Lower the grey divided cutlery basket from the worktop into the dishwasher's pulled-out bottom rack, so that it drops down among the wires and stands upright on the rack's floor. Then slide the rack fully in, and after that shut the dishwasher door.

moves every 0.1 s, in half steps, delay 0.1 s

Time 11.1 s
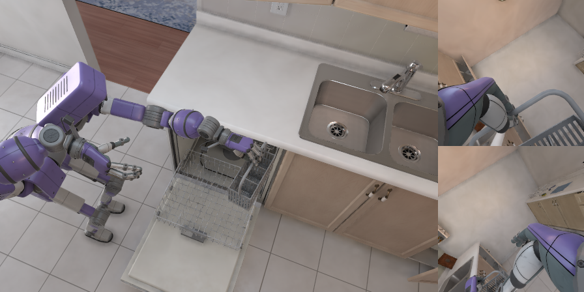C558 R446713375585535540543500410096t515488623i521606624m504606625r487607622e335706335 L548766400564568464440573533000t516462624i520450626m504452623r488448621e445781462

hold
L498498500
Li500513495m500502499
R500506500e500506502 L500506500e502506502
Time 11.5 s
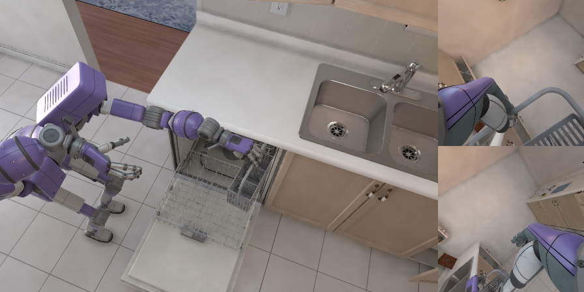C558 R446713375585535540543500410096t515488623i521606624m504606625r487607622e335706335 L548767400564568464440573533000t516460623i520450626m504452623r488448621e445781462

R502516500e500514502 L500514502e502518500
R502526500e500522502 L500526502e504532498
R502532500e502532500 L500532500e504542498
R502542500e502540500 L500542498e506552497
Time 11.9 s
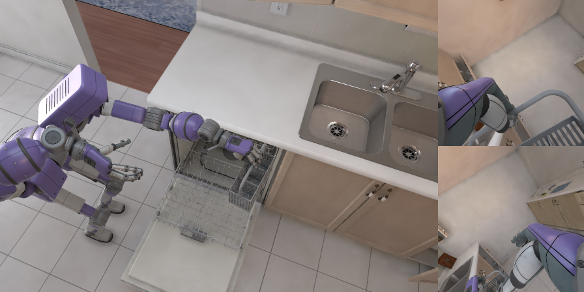C558 R446716375585535540543500410096t515488623i521606624m504606625r487607622e335708335 L548770400564568464440573533000t516461624i520449626m504452623r488448621e446785462

R502550500e504544498 L502550500e506558497
R500554500e504544496 L502554500e506562497
R500546500e504544496 L500546500e506556499
R500540500500500502500e504544498 L500540500e508552499
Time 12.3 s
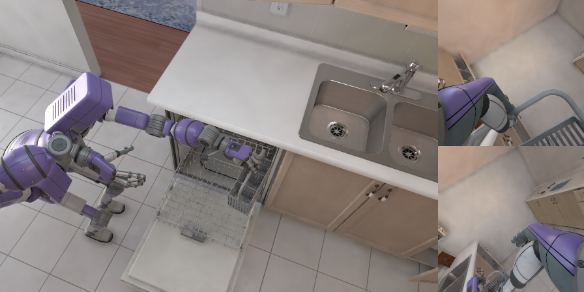C558 R447727375585535540543500410096t515488623i521606624m504606625r487607622e336717335 L549781400564568464440573533000t516461624i520449626m504452623r488448621e447797462

R500542500e504546498 L500540500e510554499
R502542500e504548498 L500542500e510556499
R500544500e504550496 L500542500e510556499
R500542500e504550496 L500540500t503481493m501502499e510556499
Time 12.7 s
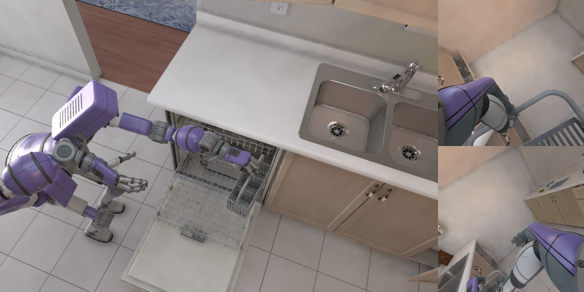C558 R447736375584536540543501410096t515488623i521606624m504606625r487607622e337727334 L549790400564568464440573533000t516461624i520449626m504452623r488448621e448809462

R500542500e504550496 L500540500e510556499
R500542500e504550496 L498540500e512556499
R500540500e504550496 L500538500502500502500e512554499
R500540500e504552496 L500540502e512556497
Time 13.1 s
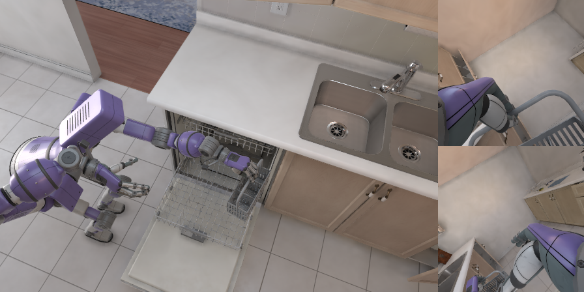C558 R447745375584536540543501410096t515488623i521606624m504606625r487607622e338737333 L549800399564568464440573533000t515461624i520450626m505452623r488448621e450822462

R500542500e506552495 L498542500500500500500e510558497
R498542500e504552496 L498542500e510558499
R498540500e504550496 L500536500e512554499
R498542500e504552496 L500538500e512556499
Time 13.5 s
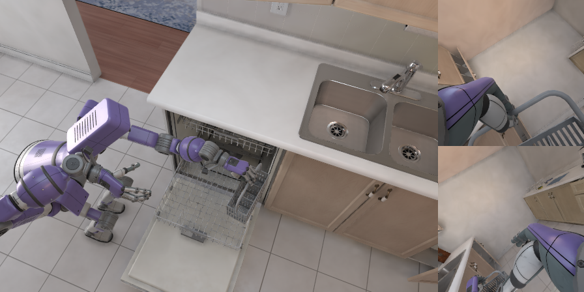C558 R447754375584536540543501410096t515488623i521606624m504606625r487607622e338748332 L549809400564569465440573533000t515461624i520450626m505452623r488448621e453834461

R500542500e504552496 L500540500e512556499
R498542500e504550496 L498538500e510556499
R498540500e504550496 L498536500e510554497
R498538500500500498500e502546496 L498536500i499512495m500503498r500501499e508552497
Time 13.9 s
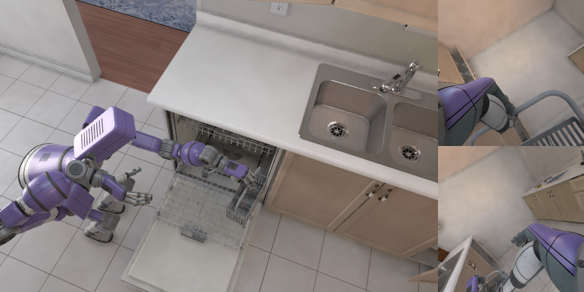C558 R447763375584536540543501410096t515488623i521606624m504606625r487607622e339759332 L549817400564569465440573533000t515461624i520450626m505452623r488448621e455846461

R498540502e502546498 L498536500500500498500e508552499
R496540502e500544498 L498536500e506550499
R496540502e500542498 L498538502e506548497
R496536500e500538498 L498534500e504544498
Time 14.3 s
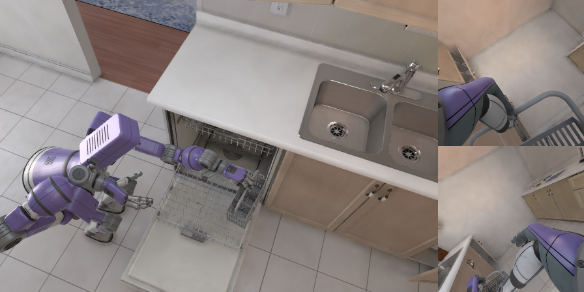C558 R446771375585535540543500410096t515488623i521606624m504606625r487607622e340769331 L548825400564568465440573533000t515462624i519450625m505453622r488449620e457856460

R498528500e500532498 L498526500e504534498
R498518500e500520500 L498516500e502524496
R498510500 L498508500
L498502500t504480492i501511496r500499500
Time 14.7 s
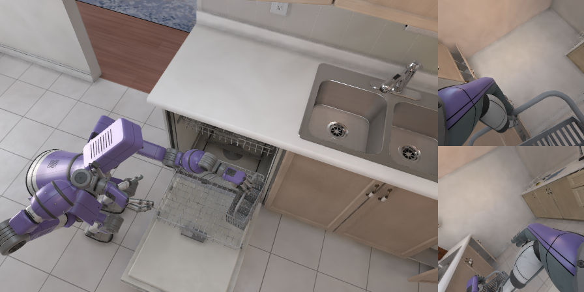C558 R446778375585535540543500410096t515488623i521606624m504606625r487607622e340776331 L548831400564568465440573533000t515462624i519450625m505453622r488449620e458864460

L498500500
hold
hold
L496510504
